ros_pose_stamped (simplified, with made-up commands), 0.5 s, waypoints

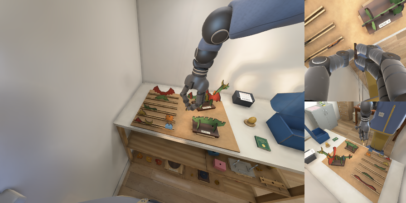R 591 -50 210, -1 1 -100, -54 -84 0, 0, tips 0 -11 175, 15 10 178, -15 11 177. Base. Camera 137 21 580, 73 23 -64, 29 -96 0
pose: {position: {x: 0.5911, y: -0.0498, z: 0.2103}, orientation: {x: -0.959, y: 0.283, z: 0.006, w: 0.002}}
gripper: {position: 0.0000}
thumb: {thumb_x: 0.0000, thumb_y: -0.0112, thumb_z: 0.1755}
index: {index_x: 0.0152, index_y: 0.0103, index_z: 0.1775}
middle: {middle_x: -0.0152, middle_y: 0.0112, middle_z: 0.1772}
base: {forward: 0.0000, left: 0.0000, turn_left: 0.000}

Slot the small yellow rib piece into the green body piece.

pose: {position: {x: 0.6194, y: -0.1418, z: 0.1945}, orientation: {x: -0.998, y: 0.065, z: 0.002, w: 0.000}}
thumb: {thumb_x: 0.0000, thumb_y: 0.0156, thumb_z: 0.1599}
index: {index_x: 0.0152, index_y: -0.0117, index_z: 0.1673}
middle: {middle_x: -0.0152, middle_y: -0.0099, middle_z: 0.1665}
base: {forward: 0.0000, left: -0.0001, turn_left: 0.000}
